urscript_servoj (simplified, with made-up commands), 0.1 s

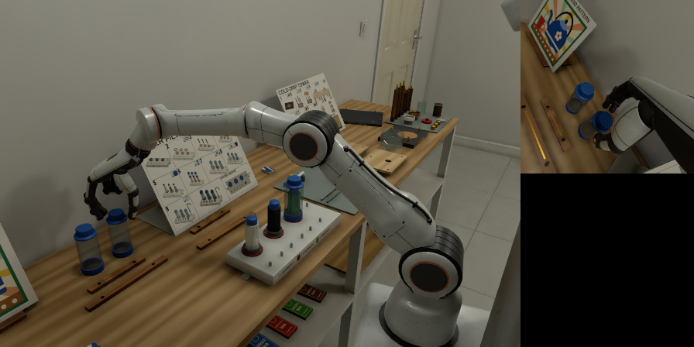R joints 2 44 55 1 54 -39, 870 26 914, 0 0 -100, 96 27 0, 66, tips 21 23 176, 34 110 178, 9 110 178, -14 57 94, -30 55 85. Torso joints 386. Base. Camera 121 780 1517, 35 -83 -44, -92 -39 0
servoj([0.0436, 0.7701, 0.9595, 0.0115, 0.9413, -0.6887])
rq_move(132)
set_thumb([0.021, 0.023, 0.176])
set_index([0.034, 0.110, 0.178])
set_middle([0.009, 0.110, 0.178])
set_ring([-0.014, 0.057, 0.094])
set_little([-0.030, 0.055, 0.085])
set_torso([0.386])
set_base([0.000, 0.000, 0.0000])

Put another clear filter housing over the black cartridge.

servoj([0.0436, 0.7729, 0.9921, 0.0338, 0.8975, -0.6894])
set_thumb([0.022, 0.023, 0.176])
set_little([-0.030, 0.055, 0.084])
